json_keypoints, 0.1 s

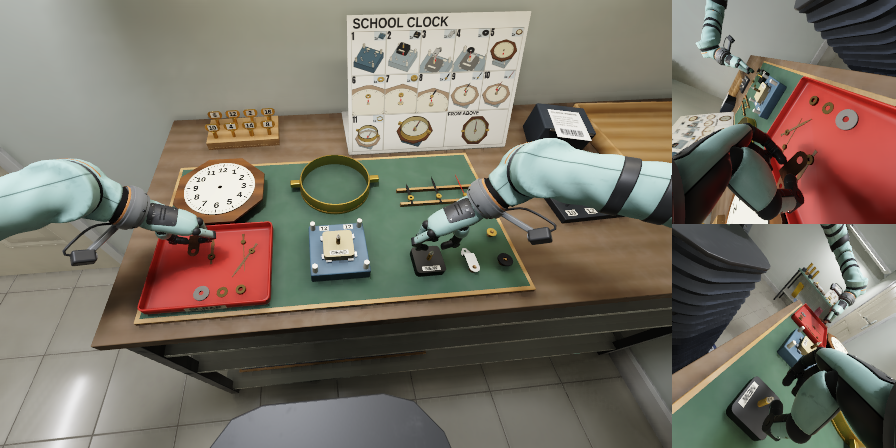R 407 -211 64, 0 1 -100, -1 100 1, 12, tips 14 22 91, 15 57 92, 5 36 62. L 459 220 56, 20 2 -98, -2 100 2, 8, tips 14 -24 91, 15 -52 91, 6 -38 53. Base. Head -5 46. Camera 147 -7 521, 58 -6 -81, -8 -100 1
{"right": {"points": [406.6, -211.9, 183.6, 406.8, -226.7, 63.4, 406.5, -194.5, 63.8], "thumb": [14.2, 21.6, 91.0], "index": [14.6, 56.6, 92.0], "middle": [4.8, 36.3, 62.4]}, "left": {"points": [434.7, 217.2, 173.9, 458.9, 233.9, 56.7, 459.5, 205.7, 56.2], "thumb": [14.4, -24.0, 90.9], "index": [15.2, -52.1, 91.2], "middle": [5.6, -37.6, 53.0]}, "base": [0.0, 0.0, 0.000], "head": [-0.086, 0.801]}

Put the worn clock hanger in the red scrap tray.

{"right": {"points": [406.6, -212.2, 183.5, 406.8, -227.0, 63.3, 406.5, -194.7, 63.7], "thumb": [14.3, 21.5, 91.0], "middle": [4.8, 36.3, 62.6]}, "left": {"points": [433.6, 238.8, 157.2, 458.9, 252.3, 40.2, 459.3, 232.3, 39.7], "thumb": [14.9, -28.1, 88.7], "index": [15.9, -47.5, 89.1], "middle": [5.7, -37.7, 53.0]}, "base": [0.0, 0.1, 0.000]}
